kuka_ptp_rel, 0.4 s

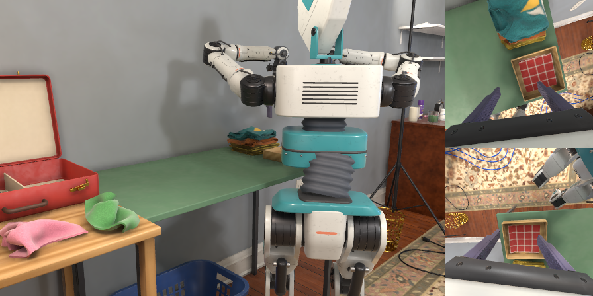R joints 106 24 -84 105 -79 95 -136, 419 -50 220, 13 4 -99, -61 79 -5, 102. L joints 121 37 -103 105 -67 88 106, 427 144 220, 4 -2 -100, 65 -76 4, 103. Torso joints 317. Base. Camera -1312 173 421, 97 13 -20, 13 -99 0

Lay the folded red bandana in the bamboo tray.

R: PTP_REL {A1 1.99, A2 3.17, A3 1.58, A4 4.38, A5 2.76, A6 1.59, A7 6.60}
R: GRIP(115.3)
L: PTP_REL {A1 3.68, A2 4.95, A3 2.39, A4 9.50, A5 2.64, A6 3.06, A7 1.25}
L: GRIP(115.6)
